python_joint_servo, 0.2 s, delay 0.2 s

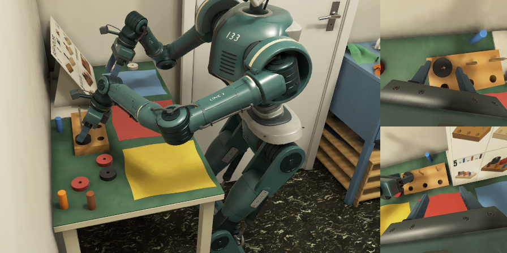R joints 32 35 -17 129 -142 115 38, 450 -241 965, 49 0 -87, 0 -100 0, 75. L joints 69 6 -83 75 -134 69 53, 568 -68 846, 47 -18 -86, -34 -94 1, 61. Torso joints 368. Base. Camera 572 1035 1583, -27 -79 -55, -95 30 4
right.servo_j([0.565, 0.609, -0.304, 2.258, -2.475, 2.007, 0.657])
right.gripper.move(0.075)
left.servo_j([1.212, 0.104, -1.444, 1.313, -2.340, 1.211, 0.922])
left.gripper.move(0.061)
torso.move(0.368)
base.move(0.000, 0.000, 0.000)

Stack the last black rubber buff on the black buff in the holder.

right.servo_j([0.565, 0.609, -0.305, 2.258, -2.476, 2.008, 0.658])
left.servo_j([1.257, 0.181, -1.410, 1.463, -2.301, 1.303, 0.947])
